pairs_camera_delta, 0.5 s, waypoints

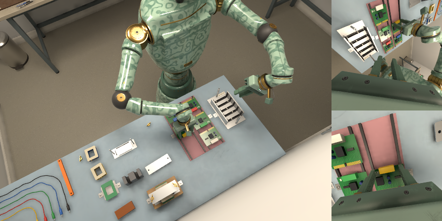R 112 122 1194, 15 57 81, -88 45 -15, 64. L 349 -81 1025, -55 29 78, -83 -30 -47, 26. Base. Camera 1175, -7 -41 -91

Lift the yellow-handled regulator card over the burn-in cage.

R: position x=+1 y=+3 z=+8 | L: position x=+0 y=+0 z=+0 | base forward=+0 left=+0 turn_left=+0.0
